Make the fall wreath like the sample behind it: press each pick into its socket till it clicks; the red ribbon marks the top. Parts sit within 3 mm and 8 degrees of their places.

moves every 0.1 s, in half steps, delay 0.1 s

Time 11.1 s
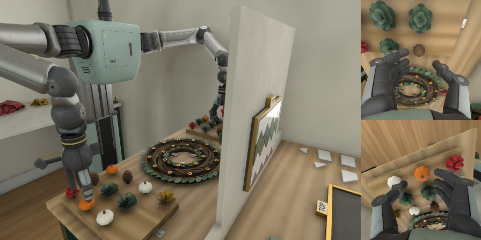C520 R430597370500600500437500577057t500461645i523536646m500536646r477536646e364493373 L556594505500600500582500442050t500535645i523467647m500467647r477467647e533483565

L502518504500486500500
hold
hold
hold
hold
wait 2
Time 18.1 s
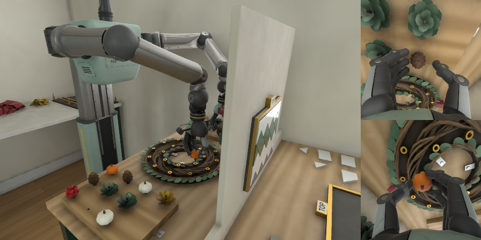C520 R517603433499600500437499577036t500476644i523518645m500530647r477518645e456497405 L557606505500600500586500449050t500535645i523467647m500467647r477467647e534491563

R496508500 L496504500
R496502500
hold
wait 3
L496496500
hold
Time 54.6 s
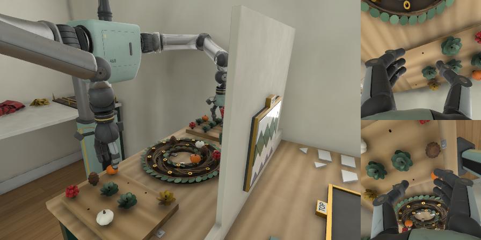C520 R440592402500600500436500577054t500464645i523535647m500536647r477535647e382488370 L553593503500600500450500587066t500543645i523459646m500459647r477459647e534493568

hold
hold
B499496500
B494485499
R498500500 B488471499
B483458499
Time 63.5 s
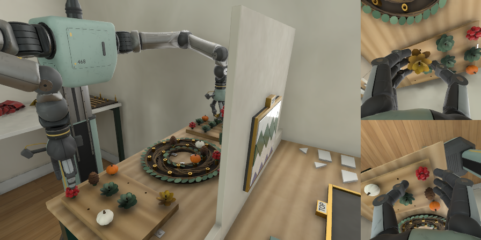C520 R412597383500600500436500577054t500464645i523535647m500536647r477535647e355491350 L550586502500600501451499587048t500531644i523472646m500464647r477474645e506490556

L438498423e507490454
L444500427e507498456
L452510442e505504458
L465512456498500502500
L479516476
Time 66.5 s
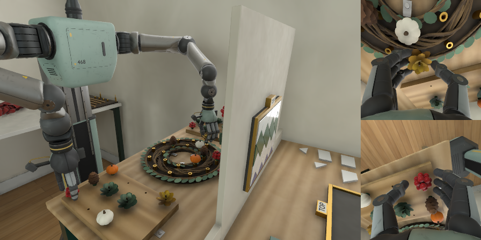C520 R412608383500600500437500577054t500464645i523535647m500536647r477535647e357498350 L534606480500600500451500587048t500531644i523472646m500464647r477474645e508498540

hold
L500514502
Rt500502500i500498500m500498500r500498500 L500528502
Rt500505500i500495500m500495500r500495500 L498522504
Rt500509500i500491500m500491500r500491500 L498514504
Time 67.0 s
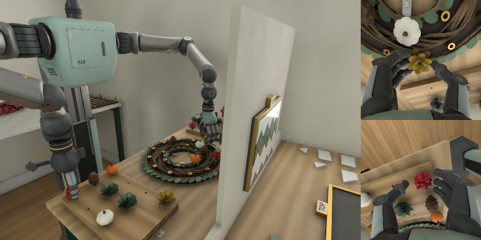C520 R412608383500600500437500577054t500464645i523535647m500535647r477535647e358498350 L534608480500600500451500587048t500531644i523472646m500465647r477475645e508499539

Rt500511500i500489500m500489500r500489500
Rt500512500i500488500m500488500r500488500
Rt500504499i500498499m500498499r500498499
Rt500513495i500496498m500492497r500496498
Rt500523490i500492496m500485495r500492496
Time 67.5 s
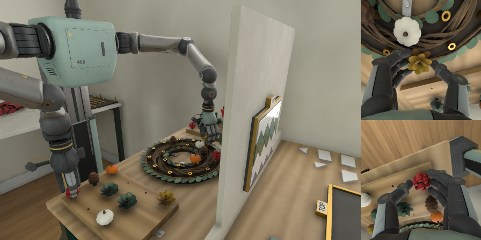C520 R412608383500600500436500577036t500474646i523522647m500527648r477522647e358498350 L534608480500600500451500587048t500531644i523472646m500465647r477475645e508499539

Rt500527488i500488496m500481494r500488496 L497512506
Rt500523490m500478494 L497502506
Rt500523490i500491498m500472492r500489498 L497494506
Rm500472491r500490497 L498492504
Rt500524490
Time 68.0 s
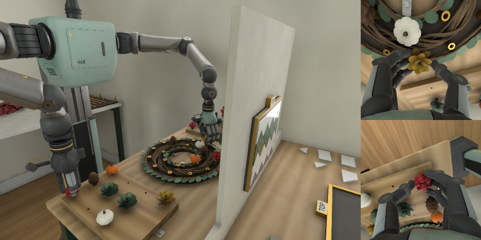C520 R413608383500600500437500577033t500480643i523516644m500530647r477517644e358498350 L534608480499600500451499587048t500531644i523472646m500465647r477475646e508499539

hold
hold
hold
R498476504 L498496504t500479494i500512497m500519495r500509497
R498450504t500523490r500492497 L498500504t500493498i500504499m500507499r500503499
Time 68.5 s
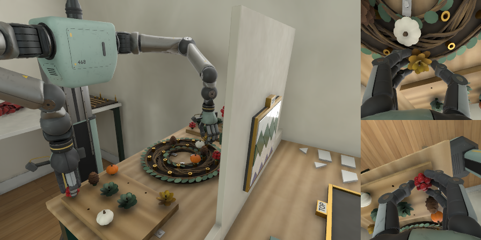C520 R412607383500600500437500577033t500479643i523516644m500530647r477517644e357498350 L534608480499600500451499587048t500531644i523472646m500464647r477474646e508499539

R502428504 Lt500501500i500499500m500499500r500499500
R509418507
R536424518 Lt500501500
R561440529t500522491i500493498m500473492e576464502 L498494504t500501500i500499500m500501500r500499500
R582464537 L500476504t500503500i500498500m500498500r500498500
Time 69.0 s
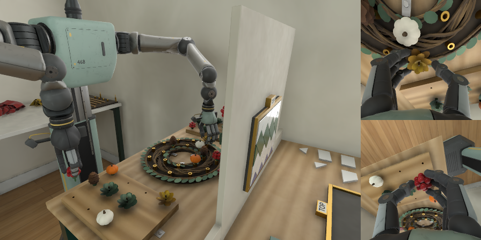C520 R418588386500600500436500577033t500479643i523516644m500530647r477517644e357491350 L534608481500600500451500587053t500532644i523469647m500461647r477472646e508499539

R592482540 L500454504t500507500i500492500m500495500r500491500
R592494544 L501430510t500509500i500489499m500491499r500487500e500460516
R590498544 L504424523500498500500t500508501i500491500m500494500r500490501e499458526
R592500542 L517440550500494498500i500496500m500498500e495470542
R592500542t500521492i500494498m500474492r500493498e602486543 L528468579500490500500m500502500e493484562
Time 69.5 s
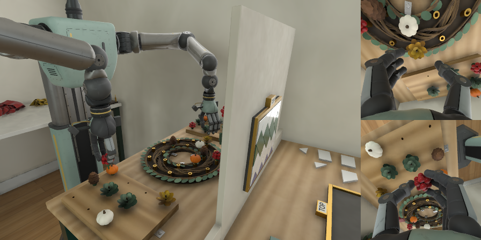C520 R442585396500600500437500577033t500479644i523516645m500530647r477516644e385486355 L535593484500600500450500587069t500541645i523458646m500454647r477460647e508492544

R596498543e599476551 L534484596500488500500i500501500m500503500e491492565
R594496542e593486554 L534496598500488500500m500504500e485498563
R592498540 L532500598500488500500e486502559
R590500540t500521492m500475492 L532498596500488500500e484502555
R590498538498500498500t500520492i500495498 L532496594500488500500e485500549
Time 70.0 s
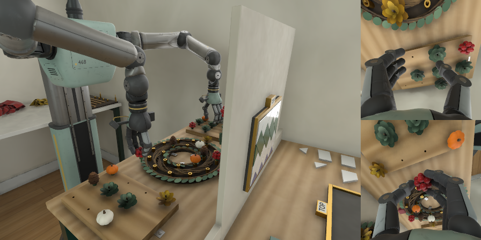C520 R468585408499600500437499577033t500479644i523516645m500529647r477516645e411483368 L544591510500600500441500581067t500542645i523459647m500458647r477459647e504490563

R586498538r500494498 L532496594502488500500
R577504533 L532498596502488500500
R559510527 L530500598502488500500
R538512516 L530498596500486498500
R519516508 L528500590500486498500
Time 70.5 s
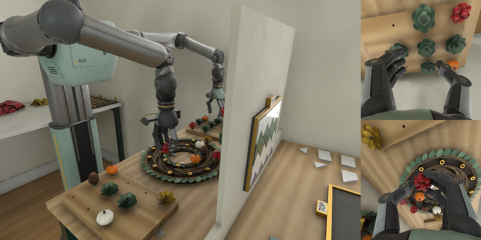C520 R489586417499600500437500577033t500478644i523515644m500529647r477516645e428485384 L553591536499600500432500573066t500542645i523459647m500458647r477459647e499490576

R506510501 L522510573500488500500
L518520556502490500500
Rt500519493 L510524533502490498500
L502522514500492498500
L497514506
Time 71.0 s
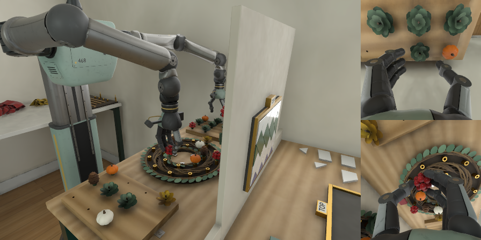C520 R491589418500600500437500577033t500478644i523515644m500529647r477516645e430487387 L559596552500600500425500566066t500542645i523459647m500458647r477459647e497493580

hold
hold
hold
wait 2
R496500498 L496496498
R494500497 L496496496
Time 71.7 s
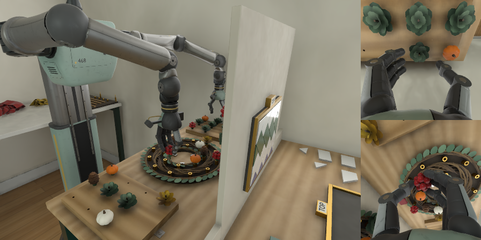C520 R491589418500600500437500577033t500478644i523515644m500529647r477516645e430487387 L559597552500600500424500565066t500542645i523459647m500458647r477459647e497494580

hold
hold
hold
R496532500 L496518500e503516490
R496564500 L496540500e510526485
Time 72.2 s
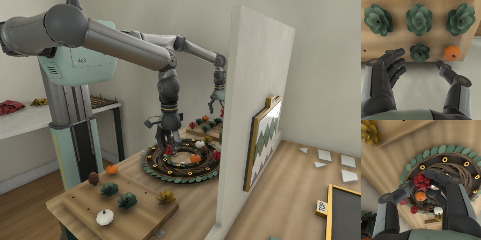C520 R491589417500600500437500577033t500478644i523515644m500529647r477516645e430487386 L559597551500600500424500565066t500542645i523459647m500458647r477459647e497494580

R496566500 L498546500
R500546498 L500538496
R496534500 L496526500
R494522499 L494514501
Rt500518494
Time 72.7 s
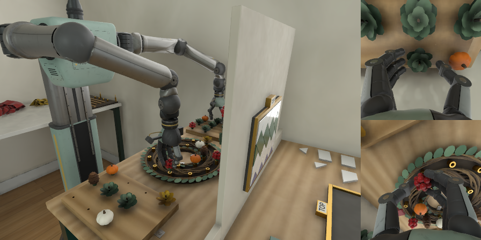C520 R491604417500600500437500577033t500478644i523515644m500529647r477516645e431497388 L559608551500600500424500565066t500542645i523459647m500458647r477459647e498499578

L496500500
hold
R498500500
R498502500i500496498m500477492r500495498
R496514500
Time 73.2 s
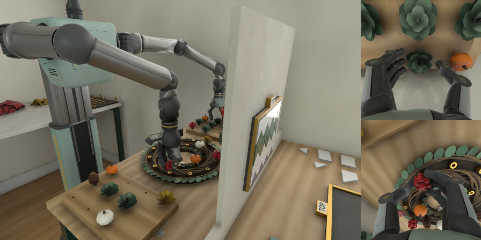C520 R491605417500600500437500577033t500478645i523515644m500529647r477516644e431498388 L559609552500600500424500565066t500542645i523459647m500458647r477459647e498500578

R496526500i500497499
R496522500
Rt500521491i500496499m500482496r500496499 Lt500498500i500502500m500502500r500502500
Rt500522490i500495499r500495499 Lt500495500i500505500m500505500r500505500
Rt500522490m500480495r500494498 Lt500492500i500508500m500508500r500508500
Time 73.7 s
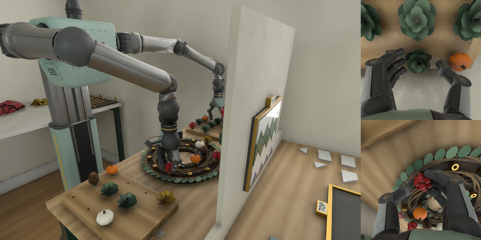C520 R490607417500600499437501577033t500479644i523516644m500530647r477516644e432499389 L558608552500600500424500565065t500542645i523460647m500459647r477460647e499500577

Ri500493498m500478495r500493498 Lt500489500i500511500m500511500r500511500
Rt500523490m500479495 Lt500488500i500512500m500512500r500511500
Rm500478495 Lt500498499i500500499m500501499r500500499
Lt500488497i500502499m500507498r500503499
Lt500477492i500507497m500514496r500508497
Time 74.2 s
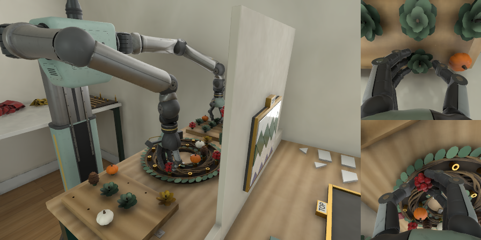C520 R491607417500600500437500577033t500480643i523516644m500530647r477517644e432500389 L558609552500600500424500565052t500534645i523470646m500464647r477470647e499500577

R498510502 Lt500473490i500511497m500518496r500512497
R498500502 Lm500521496
R498492502 Lt500472490i500514497m500526494r500516496
R498490502 Lt500473490
hold
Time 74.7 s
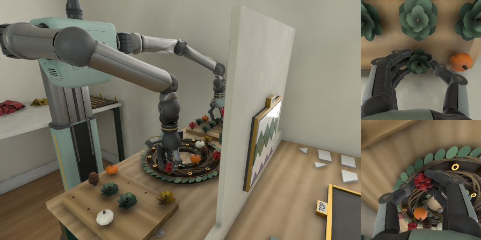C520 R491607417499600500437500577033t500480643i523516645m500531647r477517645e432499389 L559609552500600500424500565048t500529644i523473645m500463647r477472646e499500577

hold
hold
R498496502t500517493i500495498m500484496r500495498 L496472500
R498498502t500506498i500498499m500495499r500498499 L496446500
R498498502t500499500i500501500m500501500r500501500 L496422496
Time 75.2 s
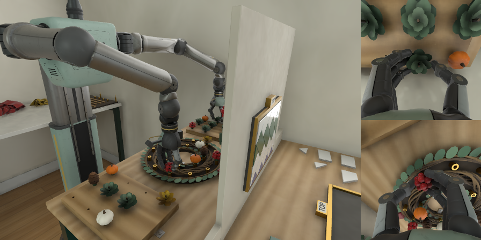C520 R491607417500600500437500577034t500479644i523516645m500531648r477517645e431499389 L559605551500600500424500565048t500530644i523473645m500463647r477472646e498499578

L496412485
Ri500501500m500501500r500501500 L489422457
R498494500t500500499i500502500m500501500r500501500 L482440426
R498476500t500498500i500504500m500503500r500504500 L478466403e523480456
R498454500t500492501i500511501m500505500r500511501 L477486393
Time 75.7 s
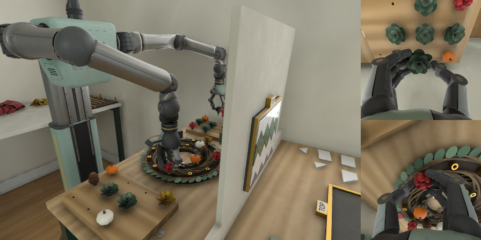C520 R491606417500600500437500577038t500477644i523519645m500533648r477518645e431499389 L556586540501600500424501565048t500530644i523473645m500463647r477472646e497492580

R493436493t500488501i500516501m500508499r500514501 L476496391
R482432482t500496501i500506501m500499499r500505501 L475500395500500502500e527500435
R467444456t500496500i500504501m500500499r500504501 L475498395e524492428
R447468432t500495500i500504500m500502499r500505500e452476444 L476496391e523494422
R440488419t500493500i500507500m500505500r500507500e446484442 L475496393e519488418
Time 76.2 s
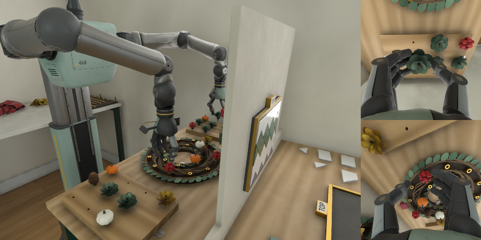C520 R486591411500600499437501577050t500469645i523530646m500536647r477529646e426490382 L551586511500600500424500565048t500530644i523473645m500464647r477472646e504489564

R441494417m500504500r500506500e444486446 L476498391e516488409
R438502419m500501500 L475500395
R440498421m500499500 L477498395
R440498421m500498500 L477498395
R442498421m500497500 L477500399
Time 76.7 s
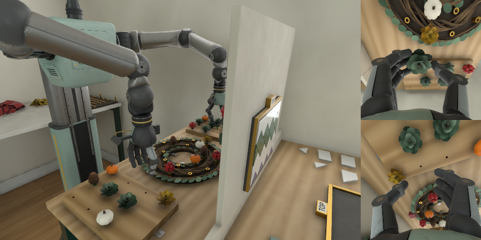C520 R471590389500600500437500577059t500463645i523536646m500540647r477536646e409486366 L546586481500600500424500565048t500530644i523473645m500464647r477472646e508488542

R440500419m500497500 L478504411
R440500419e441494471 L484506430e492508427
R440500421e442494476 L489514455
R444500425e448498480 L494516477
R452510438 L497512494
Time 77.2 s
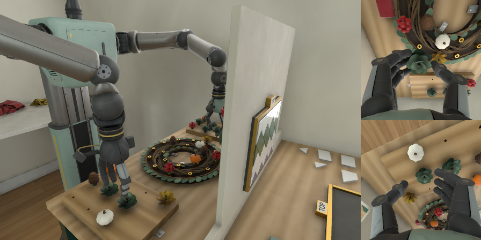C520 R455591366500600500437500577057t500463645i523536646m500537647r477536646e391485357 L542589462500600501424500565048t500530644i523473645m500464647r477472646e507491522

R467518454 L498502500
R479526474
R491524489
R496514498
hold
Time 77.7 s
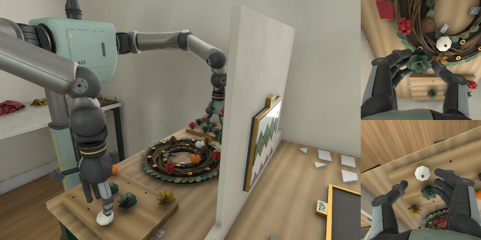C520 R449597357500600500437500577057t500463645i523536646m500537647r477536646e383487354 L542590461500600500424500565048t500530644i523473645m500464647r477472646e507492521

hold
hold
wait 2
R501498506 L499500506t500473491
hold
hold
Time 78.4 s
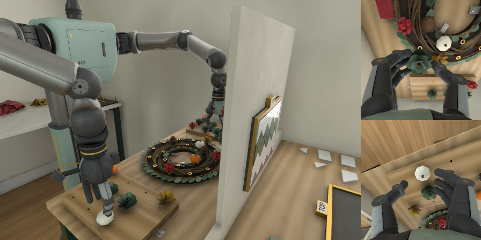C520 R449597357500600500437500577057t500463645i523536646m500537647r477536646e383488354 L542590461500600500424500565048t500530644i523473645m500464647r477472646e507492521

hold
hold
R498518502 L498532502
R498538502 L498564502
R498546502 L498568504
R500540500 L500548502
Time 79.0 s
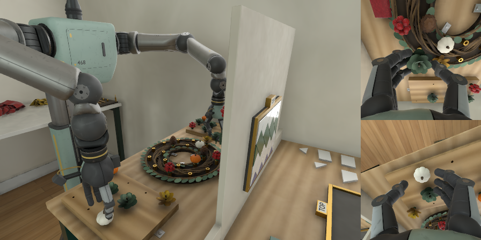C520 R449601357500600500437500577057t500463645i523536646m500537647r477536646e385490354 L542597462500600500424500565048t500530644i523473645m500464647r477473646e506496520

R498528502 L498532504
R498514504 L498520504
R498504504
R498500502 L498502502
hold
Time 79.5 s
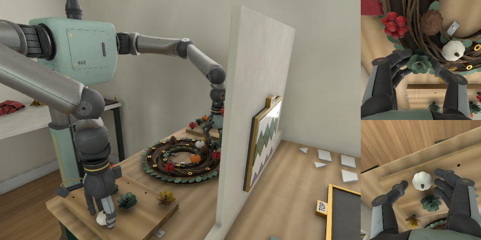C520 R449608357500600500437500577057t500463645i523536646m500537647r477536646e386494355 L542605462500600500424500565048t500530644i523473645m500464647r477473646e506501518

hold
L498514502
Rt500502500i500499500m500498500r500498500 L498528502
Rt500505500i500495500m500495500r500495500 L498522504
Rt500508500i500492500m500492500r500492500 Lt500471489m500521496r500513497
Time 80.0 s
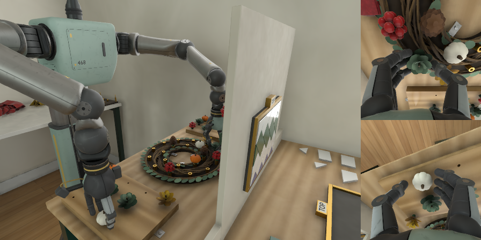C520 R449608357500600500437500577056t500463645i523536646m500536647r477536646e386494355 L542608461500600500424500565048t500530644i523474645m500464646r477473646e505503517

Rt500511500i500489500m500489500r500489500
Rt500512500i500488500m500488500r500488500 L500512504
Rt500502500i500500501m500499500r500500501
Rt500510497i500498499m500494498r500498499
Rt500521492i500493497m500487496r500493497
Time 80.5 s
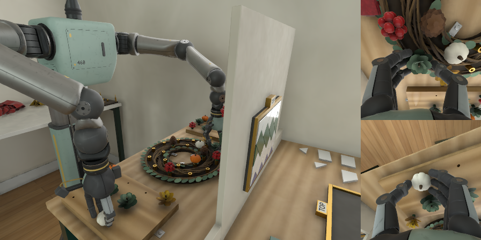C520 R449608357500600500437500577039t500472645i523524647m500529648r477524647e386494355 L542608461500600500424500565048t500530644i523473645m500464647r477473646e505503517

Rt500528488i500487496m500482495r500487496 L500510504
Rt500524490m500480494 L500502504
Rt500525490i500490498m500472492r500488497 L500492504e501490494
L500492504
L500492504
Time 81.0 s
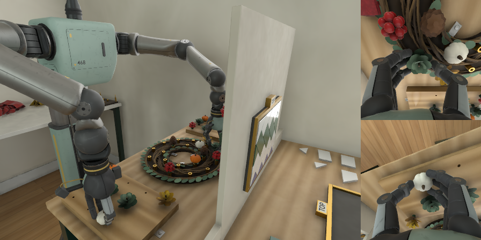C520 R449608357500600500437500577036t500477643i523519644m500531647r477520645e386494355 L542608461500600500424500565048t500530644i523473645m500464647r477473646e505503517

hold
hold
hold
R498474502 L500496504t500478493i500510498m500517497r500511497
R500446504 L500498504t500492498i500503499m500506499r500504499
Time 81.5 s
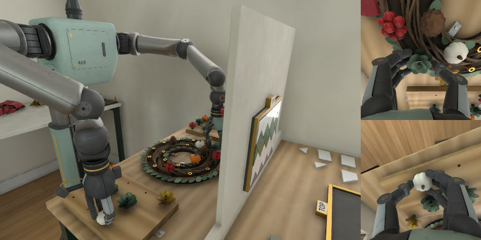C520 R449607357500600500437500577036t500477643i523518645m500530647r477519645e386494354 L542608461500600500424500565048t500530644i523473646m500464647r477472646e506502517

R501422508 Lt500501500i500499500m500499500r500499500
R504414515e494456501
R518422542e513460507 Li500499500m500499500r500499500
R530442574e535472514 L500494504t500501500i500499500r500499500
R538466593502500502500e554486520 L500476504t500502500i500497500m500497500r500497500
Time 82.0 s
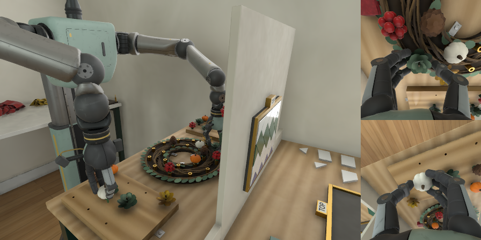C520 R451588363501600500437501577036t500477643i523518645m500530647r477519645e383484354 L542608461500600500424500565053t500532644i523471646m500461647r477470646e505502517

R540486599e566498525 L500452504t500508500i500491500m500493500r500491500
R541496601e571502530 L501432512t500510500i500487500m500492499r500489500
R541498601e569502532 L505426525500502500500t500508501i500491501m500495500
R541498603e572504538 L518442554500516500500m500499500
R541500603e572504542 L529468582500530500500m500502500
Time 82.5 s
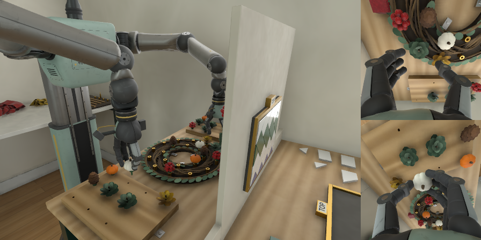C520 R463585390500600500437500577036t500477643i523518645m500530647r477519645e399482361 L544593465501600500426501567069t500541645i523459646m500454647r477460646e507494523

R541498601 L536488596500534500500m500503500
R541498599 L538494597500534500500m500503500
R540498599 L536498596500534500500m500503500
R538498597 L536498594500536500500
R540498597500500498500 L536498596502536500500e498492540
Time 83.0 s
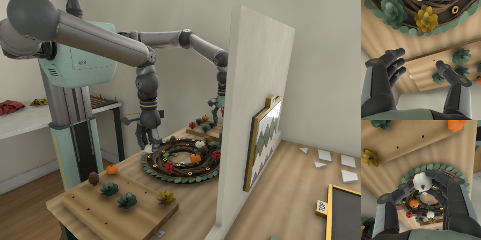C520 R474585417499600500437500577036t500477643i523518645m500530647r477519645e418484374 L554591491500600499451501587067t500542645i523459647m500458647r477459646e508489541

R538500595 L536498596502534500500e497494532
R531504582 L536498594500534498500e496502538
R525508563 L534502592500536498500e496510534
R518512542 L528510577500536500500e498518520
R508518523 L520520558502534500500e501526506
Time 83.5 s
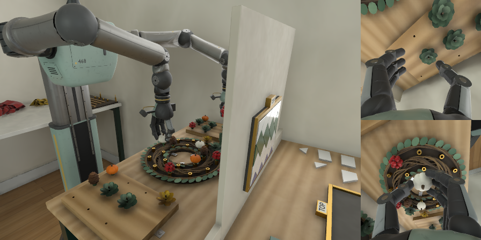C520 R484586440500600500437500577036t500477643i523518645m500530647r477519645e433486391 L564591517500600500482500598066t500542645i523459647m500458647r477459646e507488554

R499510506 L511522531502528498500
R498502500 L503520512500520498500
L498514504500510500500
L498504502500504500500
L496498500
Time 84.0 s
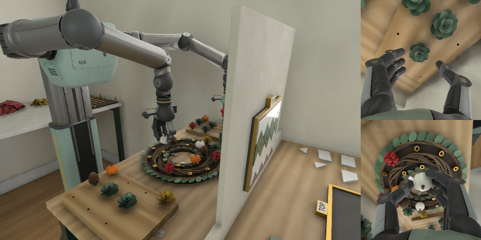C520 R484589441500600500437500577036t500477643i523518645m500530647r477519645e435488394 L567597523500600500501500600066t500542645i523459647m500458647r477459646e506492555

Rt500525490m500472490
hold
hold
R496498498 L494496497
R494498495 L494496495
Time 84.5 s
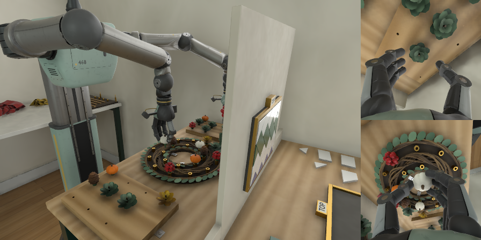C520 R484589441500600500437500577036t500476644i523518645m500530647r477519645e435488394 L566597523500600500501500600066t500542645i523459647m500458647r477459646e506493555

hold
hold
hold
R496534500 L496518500
R496566500 L496540500
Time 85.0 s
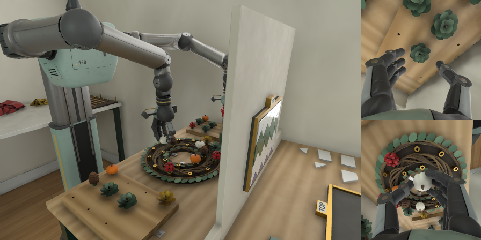C520 R484589441500600500437500577036t500476644i523518645m500530647r477519645e434488394 L566597523500600500501500600066t500542645i523459647m500458647r477459646e506492555

R496568500 L496548500
R498550498 L498540500
R496532500 L498526500
R496520500 L496514500
R494510501
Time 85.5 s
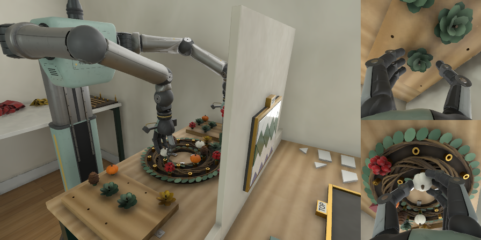C520 R484604441500600500437500577036t500476644i523518645m500530647r477519645e436498395 L566608523500600500501500600066t500542645i523459647m500458647r477459646e507499552

R496502500
hold
hold
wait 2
R496514500e505506509
R496528500 Lt500498500i500502500m500502500r500502501
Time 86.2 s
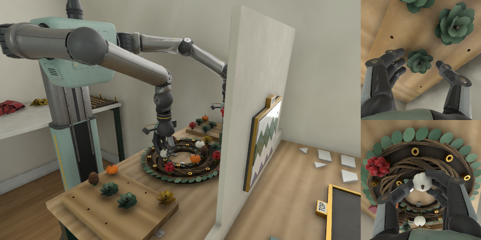C520 R484605441500600500437500577036t500476644i523518645m500530647r477519645e436499396 L566608523500600500501500600066t500542645i523459647m500458647r477459646e507499552

R498522500t500524491i500492497 Lt500495500i500505500m500505500r500505501
Lt500492500i500508500m500508500r500509500
Rt500527488m500478494 Lt500489500i500511500m500511500r500511500
Lt500488500i500512500m500512500r500511500
Lt500496499i500501499m500502499r500501499
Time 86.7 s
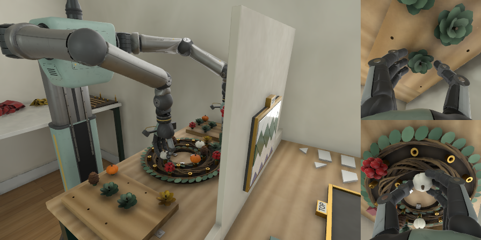C520 R484607441500600500437500577036t500477643i523518644m500530647r477518645e436500396 L566608523500600500501500600053t500536645i523466647m500465647r477467647e507500552

Lt500487496i500504498m500508498r500504498
Lt500476492i500508497m500515496r500509497
Lt500472490i500512497m500519496r500512497
R496502500 L498498500m500521495r500512497
R496494500 Lt500472490i500512498m500525495r500516497
